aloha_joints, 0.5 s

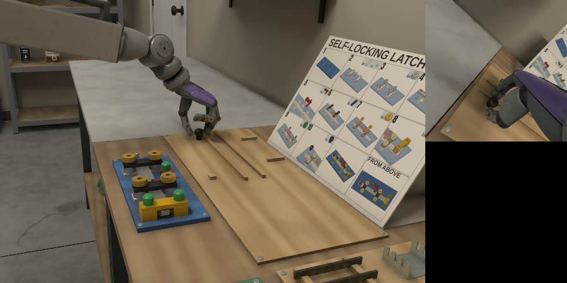R joints -81 76 244 -15 -42 25, 199 803 26, 0 0 -100, 44 90 0, 30, tips 15 25 122, 24 70 123, 7 69 123, -9 32 78, -18 32 70. Torso joints 705. Base. Camera 919 89 376, -64 68 -35, 72 69 3
[-1.409, 1.334, 0.244, -0.266, -0.726, 0.435, 0.32, 0.015, 0.025, 0.122, 0.024, 0.070, 0.123, 0.007, 0.069, 0.123, -0.009, 0.032, 0.078, -0.018, 0.032, 0.070, 0.705, 0.000, 0.000, 0.000]

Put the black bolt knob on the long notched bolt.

[-1.410, 1.329, 0.245, -0.269, -0.720, 0.439, 0.03, 0.015, 0.035, 0.120, 0.023, 0.065, 0.122, 0.006, 0.060, 0.122, -0.009, 0.031, 0.076, -0.017, 0.032, 0.069, 0.705, 0.000, 0.000, 0.000]
